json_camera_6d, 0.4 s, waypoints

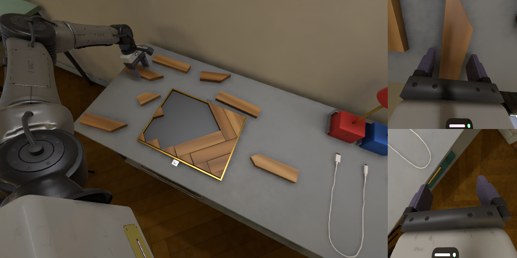R 427 430 327, 44 21 88, 42 81 -40, 94. L -257 -291 836, 23 53 82, -43 81 -40, 66. Base. Head 56 63. Camera 651, 0 -45 -89
{"right": {"position": [0.427, 0.430, 0.327], "rotation": [0.797, -0.542, -0.267, 0.419, 0.814, -0.403], "gripper": 0.094}, "left": {"position": [-0.257, -0.291, 0.836], "rotation": [0.872, 0.261, -0.415, -0.433, 0.806, -0.403], "gripper": 0.066}, "base": [0.000, 0.000, 0.000], "head": [0.974, 1.106]}

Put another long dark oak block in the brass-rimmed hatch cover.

{"right": {"position": [0.427, 0.430, 0.328], "rotation": [0.795, -0.547, -0.264, 0.425, 0.811, -0.402], "gripper": 0.094}, "left": {"position": [-0.256, -0.289, 0.840], "rotation": [0.872, 0.261, -0.415, -0.433, 0.806, -0.403], "gripper": 0.066}, "base": [0.000, 0.000, 0.000], "head": [0.968, 1.106]}
